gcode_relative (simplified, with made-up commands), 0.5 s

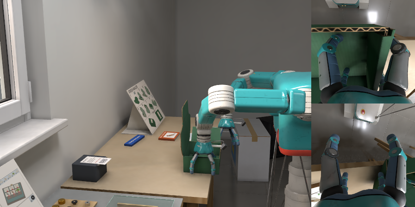R 354 -191 784, -2 32 -95, 55 80 26, 126, tips 0 -72 124, 72 0 123, 0 72 124, -72 0 123. L 437 137 766, 0 4 -100, -72 69 3, 114, tips 0 64 123, 64 0 123, 0 -64 123, -64 0 123. Base. Camera 280 1746 1410, 22 -95 -21, -98 -22 -1

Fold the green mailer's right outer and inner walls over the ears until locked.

T1 G91 G1 X70.1 Y25.4 Z31.4 A-13.5 B-6.5 C58.6 S126.1
T1 M100 (middle) 0.0 0.5 -1.0
T2 G91 G1 X0.0 Y0.0 Z0.0 A0.0 B0.0 C0.0 S112.5
